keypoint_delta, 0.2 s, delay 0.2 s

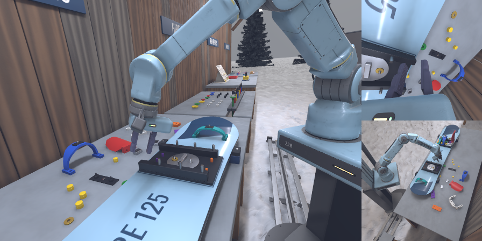R -130 194 420, -32 94 -9, -89 -33 -32, 30. Base. Camera 325, -2 30 95, 100 7 0

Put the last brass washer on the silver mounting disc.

R456510485482490448480487500 B500500500
